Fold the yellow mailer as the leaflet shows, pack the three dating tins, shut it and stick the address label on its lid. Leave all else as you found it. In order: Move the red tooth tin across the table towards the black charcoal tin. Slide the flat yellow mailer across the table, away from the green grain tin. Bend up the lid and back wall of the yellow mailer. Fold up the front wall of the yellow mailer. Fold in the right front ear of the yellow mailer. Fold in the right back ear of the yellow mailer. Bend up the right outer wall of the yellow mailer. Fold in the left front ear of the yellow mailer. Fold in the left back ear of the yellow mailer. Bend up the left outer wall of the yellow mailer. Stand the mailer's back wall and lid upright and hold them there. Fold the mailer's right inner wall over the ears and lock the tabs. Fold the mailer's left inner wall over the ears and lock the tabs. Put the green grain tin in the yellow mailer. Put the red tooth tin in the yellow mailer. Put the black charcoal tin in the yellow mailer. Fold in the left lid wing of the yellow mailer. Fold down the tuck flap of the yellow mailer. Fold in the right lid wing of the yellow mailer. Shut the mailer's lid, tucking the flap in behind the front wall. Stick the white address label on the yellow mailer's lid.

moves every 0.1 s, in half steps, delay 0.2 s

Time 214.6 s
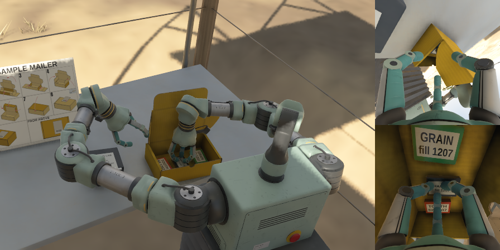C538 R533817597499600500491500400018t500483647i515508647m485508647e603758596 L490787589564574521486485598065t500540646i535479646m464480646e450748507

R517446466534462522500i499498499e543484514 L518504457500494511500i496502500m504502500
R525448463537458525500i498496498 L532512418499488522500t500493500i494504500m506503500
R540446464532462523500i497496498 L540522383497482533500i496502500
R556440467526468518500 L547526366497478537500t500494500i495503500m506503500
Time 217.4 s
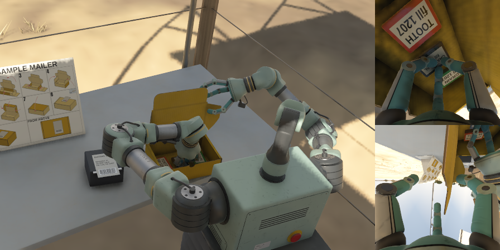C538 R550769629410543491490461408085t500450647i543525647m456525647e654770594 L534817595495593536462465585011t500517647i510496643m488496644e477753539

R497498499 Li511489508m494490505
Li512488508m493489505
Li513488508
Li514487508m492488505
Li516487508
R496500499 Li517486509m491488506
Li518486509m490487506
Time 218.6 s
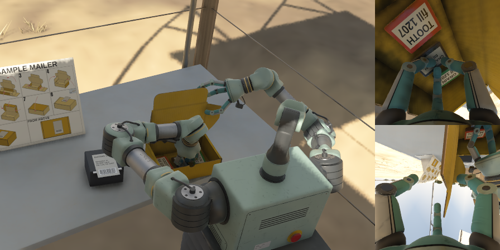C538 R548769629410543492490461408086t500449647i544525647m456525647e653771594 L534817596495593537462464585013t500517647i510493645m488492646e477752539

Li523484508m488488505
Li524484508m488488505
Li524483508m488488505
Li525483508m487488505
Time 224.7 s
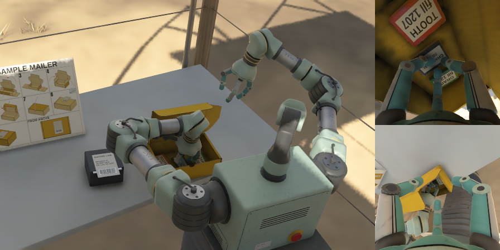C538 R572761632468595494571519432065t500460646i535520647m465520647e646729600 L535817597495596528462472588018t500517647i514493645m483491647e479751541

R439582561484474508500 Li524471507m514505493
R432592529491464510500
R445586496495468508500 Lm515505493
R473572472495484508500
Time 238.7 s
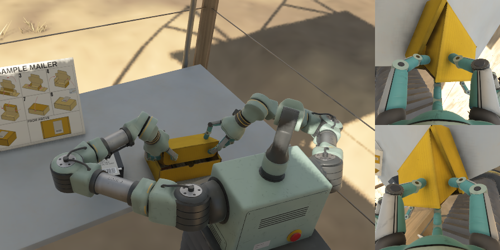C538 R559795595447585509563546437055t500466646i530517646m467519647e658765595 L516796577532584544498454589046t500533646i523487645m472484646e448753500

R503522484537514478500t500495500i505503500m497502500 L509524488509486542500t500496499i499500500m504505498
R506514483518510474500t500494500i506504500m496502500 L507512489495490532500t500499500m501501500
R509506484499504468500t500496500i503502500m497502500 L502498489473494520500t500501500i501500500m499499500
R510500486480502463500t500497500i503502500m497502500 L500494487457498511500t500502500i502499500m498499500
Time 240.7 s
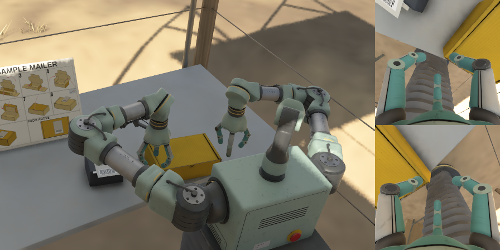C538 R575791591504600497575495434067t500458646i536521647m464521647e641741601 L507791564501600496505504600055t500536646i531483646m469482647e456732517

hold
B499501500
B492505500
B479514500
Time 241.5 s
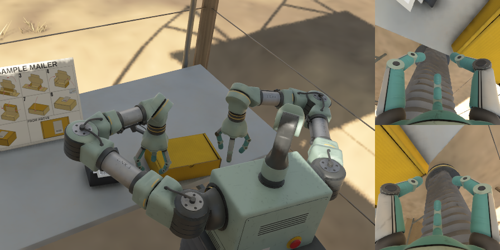C538 R574791581504600497575494434067t500458646i536521647m464521647e640741593 L505791553501600495506505600057t500537646i531482646m469482647e454732508

B487508500
hold
hold
hold
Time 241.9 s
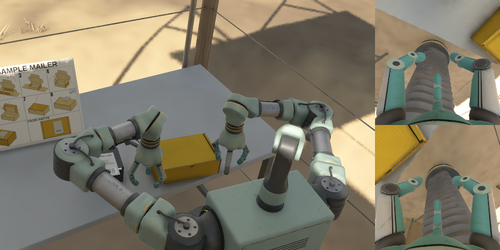C538 R571790567505600498575495434067t500458646i536521647m464521647e638741579 L502791539501600497505503600057t500537646i531482646m469482647e452732494

hold
hold
hold
hold
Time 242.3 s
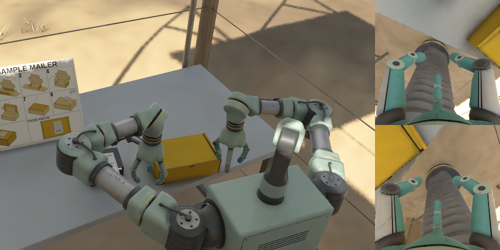C538 R572791570504600497575495434067t500458646i536521647m464521647e638741580 L503791542501600496505504600057t500537646i531482646m469482647e452732495

hold
hold
hold
hold
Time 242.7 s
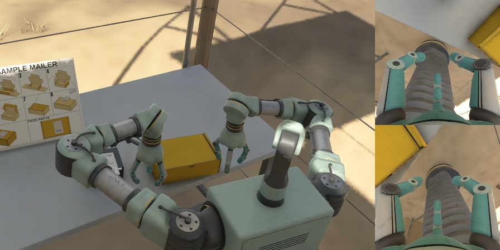C538 R572791569504600497575495434067t500458646i536521647m464521647e638741579 L503791542501600496505504600057t500537646i531482646m469482647e452732495

hold
L501496497
L497498497504504499500t500496500i497502500m504502500
L478502493523522494500t500495500i496502500
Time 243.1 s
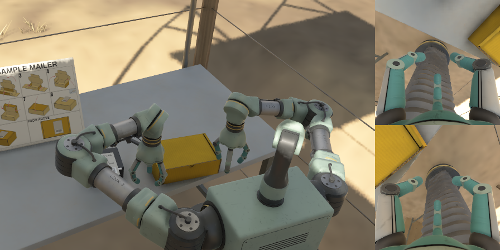C538 R572791569504600497575495434067t500458646i536521647m464521647e638741579 L503791541501600496505504600057t500537646i531482646m469482647e452732495

L454506485546544487500t500492500i496502500m504502500
L433508480564562483500t500495500i496502500m504502500
L423510475575570483500t500495500i496502500m504502500
L418510474581572488500t500496500i496502500m504502500
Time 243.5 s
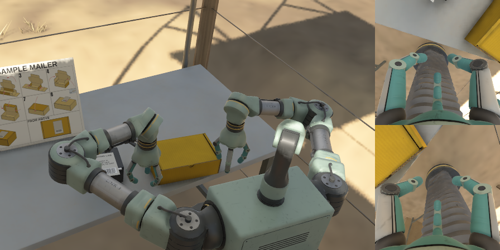C538 R572791569504600497575495434067t500458646i536521647m464521647e638741579 L499792541505600508518491598047t500530646i528484646m473484647e448733489

L419512476585570494500t500499500i499501500m501501500
L419510476590564501500t500496499i494504498m506504498
L422510478590560508500t500499500i498501500m501501500
L431508480583548510500t500495498i494503498m506503498
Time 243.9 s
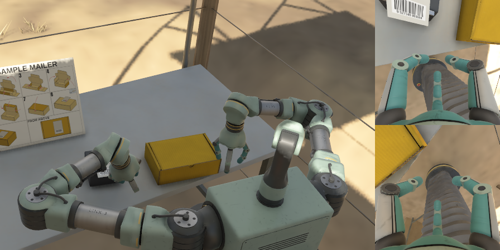C538 R571791569504600497575495434067t500458646i536521647m464521647e638741579 L487794539522587543549452573039t500526646i524486646m476486646e437743458

L441506483571538513500t500501501i501500501m499499501
L451504488562530513500
L456504490555524512500i502499501
L462504490547518513500t500501500
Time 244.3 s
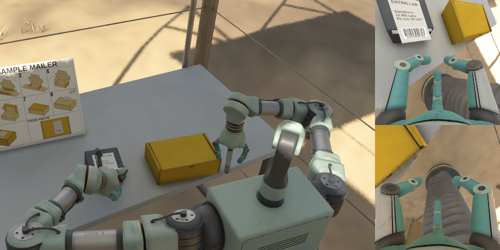C538 R571791569505600497575495434067t500458646i536521647m464521647e638741579 L477795537534565568565432532032t500524646i521488646m480488646e438748431

L467504491540512511500
L471502491536510510500
L474502493534508511500
L474504493532508512500
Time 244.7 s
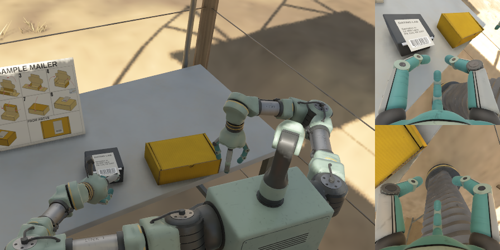C538 R571791569505600497575495434067t500458646i536521647m464521647e638741579 L472796536538549579571430508035t500526647i522487646m478487647e439748422

L474504493532508512500
L476504492531508510500e508532486
L476502494531508510500e509540488
L477502496533508509500e509546490
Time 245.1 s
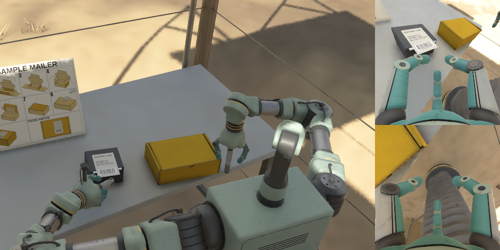C538 R571791569505600497575495434067t500458646i536521647m464521647e638741579 L467797535540537584575434494035t500526647i522487646m478487647e440750419

L479502495534508511500e513556489
L480502497534506511500e519572487
L479504495534506511500e528594483
L478508497531504510500e536610487
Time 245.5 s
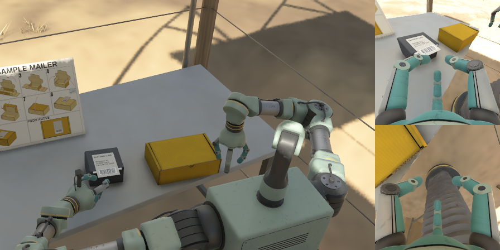C538 R571791569505600497575495434067t500458646i536521647m464521647e638741579 L464797534542525587578440480035t500526647i522487646m478487647e442755417

L486526524527504509500e540632515
L500546559519502506500e541642553
L509544567e532614563
Le520570548
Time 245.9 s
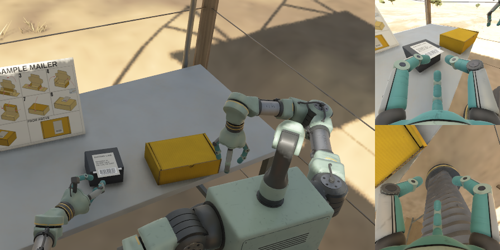C538 R571791569505600497575495434067t500458646i536521647m464521647e638741579 L460799536543513589580448469035t500526647i522487646m478487647e446770415

L508510523
hold
hold
hold
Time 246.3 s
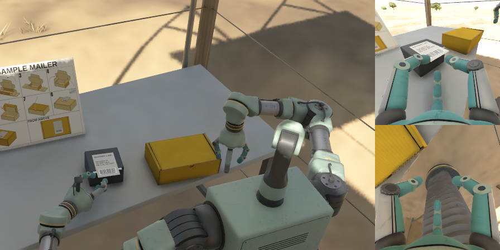C538 R571791569505600497575495434067t500458646i536521647m464521647e638741579 L462804543544510589580450467035t500526647i522487646m478487647e450784423

L504500516t500497500i498501500m503502500
L503502533t500498499i497501499m503502499e505524537
L505502543t500493497i491505496m509505496e506528545
L507500542t500499500i499501500m502501500e506524545
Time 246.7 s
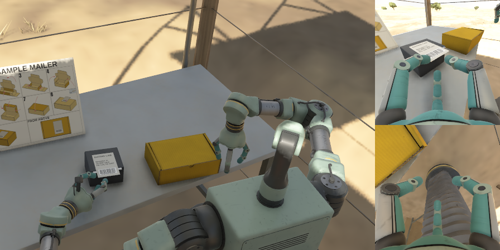C538 R571791569505600497575495434067t500458646i536521647m464521647e638741579 L462805544544510589580450467033t500524646i521488646m479488647e450785423

L508498540t500495499i494504498m507504498
L510496535t500501502i502499502m498499502
L509496524t500498499i497501499m503502499
Lt500493497i491505496m509505496
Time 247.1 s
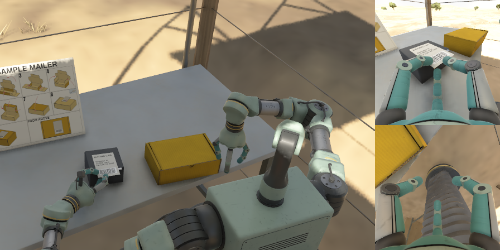C538 R571791569505600497575495434067t500458646i536521647m464521647e638741579 L462805551544510589580450467021t500520645i516491644m485491645e451788429

Lt500501501i502499502m497498502
Lt500501502i502499503m499499502
L502498499t500500502i501499503m499500503
Lt500497501i497502501
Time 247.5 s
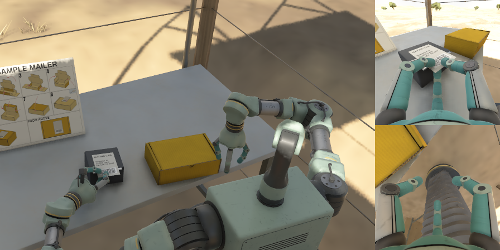C538 R571791569505600497575495434067t500458646i536521647m464521647e638741579 L463805553544510589580450467017t500518645i514492645m487492645e451789432

Lt500496500i496502500m504502500
L501498497t500495500i496503500m504502500
Lt500495500i496503500m504502500
Lt500495500i496503500m504503500
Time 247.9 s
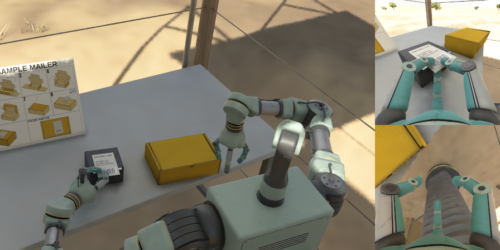C538 R571791569505600497575495434067t500458646i536521647m464521647e638741579 L463805553544510589580450467013t500515646i512493647m489493647e451789432

Lt500495500i495503500m505503500
Lt500495500i495502500m505503500
Lt500499500i498500499m502501499
Lt500495496i491504494m509505494
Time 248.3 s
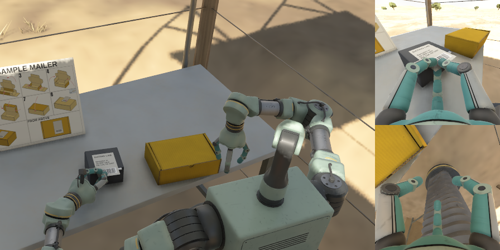C538 R571791569505600497575495434067t500458646i536521647m464521647e638741579 L463805553544510589580450467003t500510647i509496647m492495648e451789432

Lt500489493i485508489m516509488
Lt500490495i487506492m515509490
hold
L501498497
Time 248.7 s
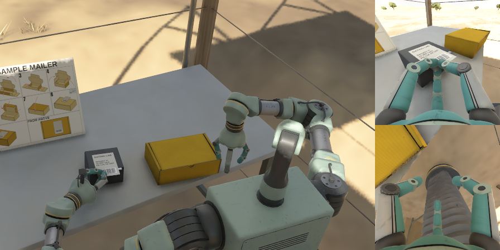C538 R571791569505600497575495434067t500458646i536521647m464521647e638741579 L463805553544510589580450467000t500508646i506498645m493496647e451789432

Li487506492m513508491
Lt500492495
L501500497
hold
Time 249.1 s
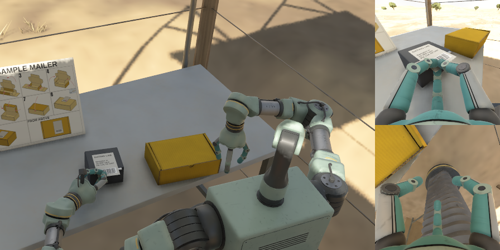C538 R571791569505600497575495434067t500458646i536521647m464521647e638741579 L463805553544510589580450467000t500508646i506498646m493496646e451789432

hold
Lt500491495m514508491
L500494489t500489494i485507490m516509489
L499486481t500488493i483508489m517510488
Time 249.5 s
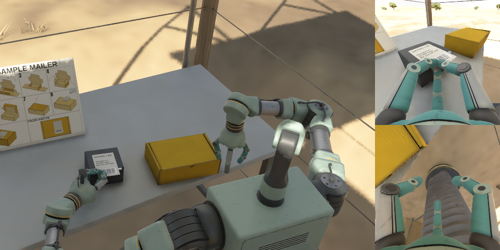C538 R571791569505600497575495434067t500458646i536521647m464521647e638741579 L463806553544510589580450467000t500508645i506498646m493496646e451790432

L495472470t500487493i482509488m518511487
L493456458
L493440451t500490494i485507490m516510489
L494432455t500492496i488506493m513509492
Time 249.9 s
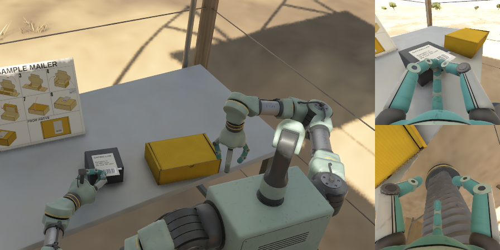C538 R572791569505600497575495434067t500458646i536521647m464521647e638741579 L463804551544510589580450467000t500507645i506498645m494496646e451788431

L496422459
L496414459
L496406459m513509491
L496404459
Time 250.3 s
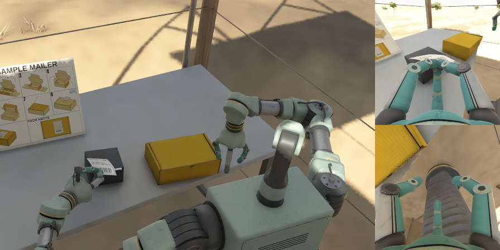C538 R571791569505600497575495434067t500458646i536521647m464521647e638741579 L461794544543510589580450467000t500507646i506498646m493496647e448781423

L500426470
L502454482
hold
hold
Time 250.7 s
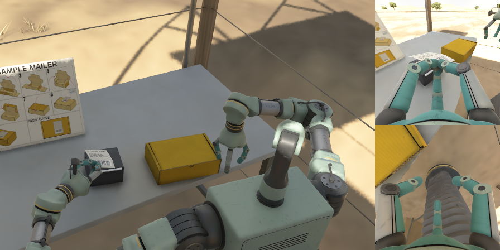C538 R571791569505600497575495434067t500458646i536521647m464521647e638741579 L460781539543511589580450467000t500507646i506498646m493496647e445770417

hold
hold
hold
hold
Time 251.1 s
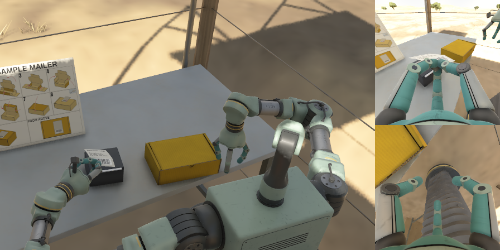C538 R571791569505600497575495434067t500458646i536521647m464521647e638741579 L460780539544510589580450467000t500507646i506498646m493496647e445768416

hold
L504496499
hold
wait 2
R496484536497498510500t500504500i496498500m504498500 L539500520504500499500
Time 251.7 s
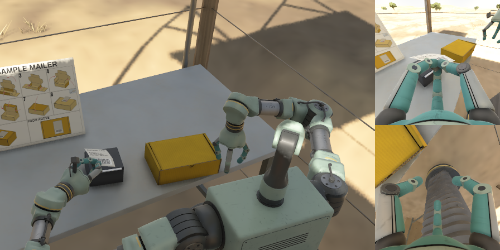C538 R571791569505600497575495434067t500458646i536521647m464521647e638741579 L460780539544510589580450467000t500507646i506498646m493496647e445768416

R490472572495498517500t500503499m504498499 L575504541509500497500
R487460605494498524500t500509498i489494497m511493497 L607506561513500495500
R487458617493498526500t500506500i495497500m505497500 L620504571514500493500
R482458619491498529500t500510501i492495501m508495501 L623502574512500493500
R473462612491496529500t500500501i499499501m501499501 L620498573t500491495i487506492m514509490
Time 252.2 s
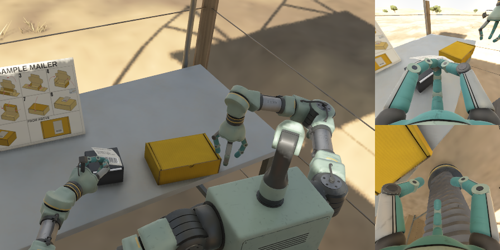C538 R570788577499600495576498435057t500463645i531518646m469518646e640740579 L468781543544507590579450465000t500507646i506498646m493496647e446773420

R467470595494496525500t500507498i489494497m510494497 L607496565501500496500t500489494i485507490m516510489
R464476577496498523500t500505500i496498500m504498500 L590492554495500498500t500488493i483508489m518511487
R465482562499498520500t500509501 L576490545490498497500t500487493i483509488
R463486556498498518500t500509502i494497502m506497502 L571490542489498498500m518512486e469420596
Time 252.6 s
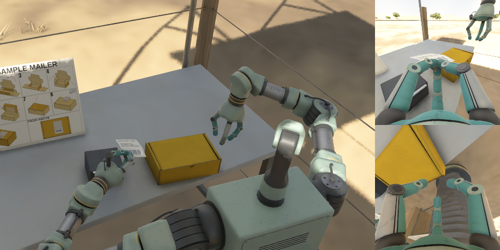C538 R566782594484598490577506436042t500470646i524514646m476514646e641738579 L486781555544501590578449463000t500507646i506498646m494496647e445779433

R458488560496498518500t500505500i496498500m504498500 L577490548484498497500t500489493i484508489m517511487e478424610
R451488569495498521500t500504498i492495497m508495497 L587490558480496499500t500492495i488506492m513509491
R441486579494498524500t500506500i495497500m504497500 L599490566478496499500
R439486584494498525500t500504501i497498501 L607488572475496501500
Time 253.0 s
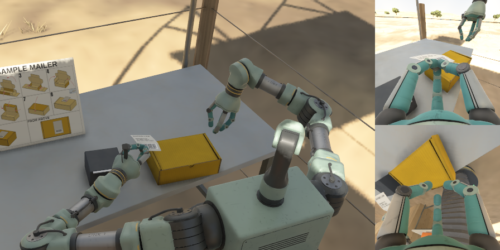C538 R559780604475596488577512437025t500480647i518511647m482511647e636739579 L498780563543504590577446466000t500507645i506498645m494496647e441768447

R451488565497498520500t500503501i498499501m502499501 L614488573473496501500m513508491
R469490537498500513500t500503500i496498500m504498500 L616486573472496500500t500491495i487506492m514509490
R463496499t500506498i493496497m507497497 L611492564475496501500t500491496i488505493m513508491
R446502469t500502500i498499500m502499500 L601496555478498499500
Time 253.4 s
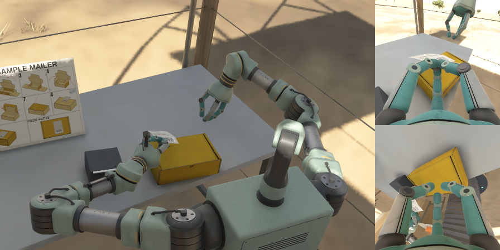C538 R550778616464592484576519437016t500485647i514508647m486508646e624738580 L513778574542514590576441474000t500508645i506498645m494496647e442757470

R423506447t500504498i495497497m505497498 L590506542485498499500
R412510440t500499501i501501502m499501502 L577514531489498500500
R431508451i502501501m499501501 L554516519
R459504468t500498501
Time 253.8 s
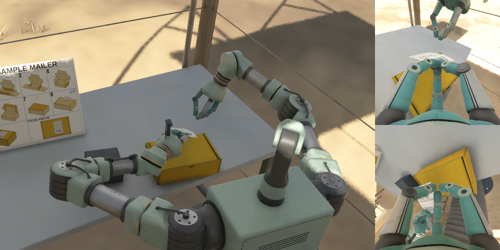C538 R543779615461591484575521437006t500489646i509506645m491506645e619739580 L529778583540525588577438482000t500507646i506498645m494496647e450750491

hold
L506498500
hold
hold
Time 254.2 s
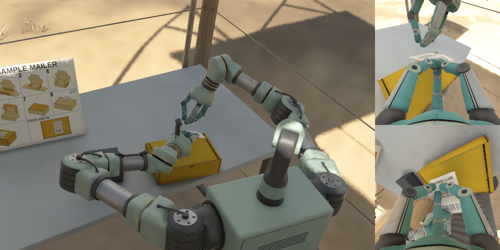C538 R534780609461591484575521437009t500488647i511506646m490506646e614740579 L536781586540527588577438485000t500507646i506498645m493496647e454750498

hold
hold
hold
L499496498
hold
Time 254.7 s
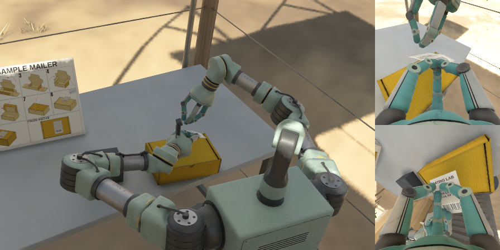C538 R534780609461591484575521437009t500488647i511507646m490506646e614740579 L536780586540527588577438484000t500507646i506498645m493496647e454750498

hold
L499498498
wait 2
L504518499500502500500
L506536498500504500500
L506550498500506500500
R501502497 L504552499
